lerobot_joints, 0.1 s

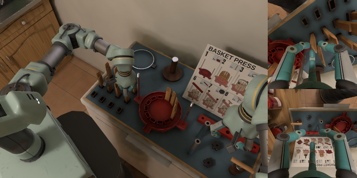R joints 121 46 -97 91 -117 132 102, 488 -285 363, 0 0 -100, 23 97 0, 44, tips 0 -30 146, 26 15 146, -26 15 147. L joints 79 39 -80 119 -137 120 146, 426 157 125, 0 0 -100, -30 95 0, 23, tips 0 27 146, 13 -8 147, -13 -8 147. Torso joints 410. Base. Camera 141 -289 990, 31 42 -85, 78 -63 -3
{"right_j1.pos": 120.6, "right_j2.pos": 46.1, "right_j3.pos": -97.0, "right_j4.pos": 91.3, "right_j5.pos": -116.6, "right_j6.pos": 131.7, "right_j7.pos": 102.0, "right_grip.pos": 31, "right_thumb_x.pos": 0.0, "right_thumb_y.pos": -30.3, "right_thumb_z.pos": 146.2, "right_index_x.pos": 25.8, "right_index_y.pos": 14.6, "right_index_z.pos": 146.3, "right_middle_x.pos": -26.1, "right_middle_y.pos": 15.2, "right_middle_z.pos": 146.8, "left_j1.pos": 79.2, "left_j2.pos": 38.8, "left_j3.pos": -79.8, "left_j4.pos": 118.8, "left_j5.pos": -136.6, "left_j6.pos": 119.6, "left_j7.pos": 145.8, "left_grip.pos": 16, "left_thumb_x.pos": 0.0, "left_thumb_y.pos": 26.9, "left_thumb_z.pos": 146.5, "left_index_x.pos": 13.3, "left_index_y.pos": -7.8, "left_index_z.pos": 146.9, "left_middle_x.pos": -13.3, "left_middle_y.pos": -7.7, "left_middle_z.pos": 146.8, "t1.pos": 409.8, "forward.pos": 0.0, "left.pos": 0.0, "turn_left.pos": 0.0}

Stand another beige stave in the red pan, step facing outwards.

{"right_j1.pos": 120.6, "right_j2.pos": 46.1, "right_j3.pos": -97.0, "right_j4.pos": 91.3, "right_j5.pos": -116.6, "right_j6.pos": 131.7, "right_j7.pos": 102.0, "right_grip.pos": 31, "right_thumb_x.pos": 0.0, "right_thumb_y.pos": -29.5, "right_thumb_z.pos": 145.7, "right_index_x.pos": 25.5, "right_index_y.pos": 15.4, "right_index_z.pos": 146.0, "right_middle_x.pos": -26.3, "right_middle_y.pos": 14.8, "right_middle_z.pos": 146.1, "left_j1.pos": 79.1, "left_j2.pos": 38.8, "left_j3.pos": -79.8, "left_j4.pos": 118.8, "left_j5.pos": -136.6, "left_j6.pos": 119.6, "left_j7.pos": 145.8, "left_grip.pos": 11, "left_thumb_x.pos": 0.0, "left_thumb_y.pos": 21.9, "left_thumb_z.pos": 147.5, "left_index_x.pos": 9.3, "left_index_y.pos": -4.8, "left_index_z.pos": 147.0, "left_middle_x.pos": -9.3, "left_middle_y.pos": -5.8, "left_middle_z.pos": 146.8, "t1.pos": 409.8, "forward.pos": 0.0, "left.pos": -0.1, "turn_left.pos": 0.0}
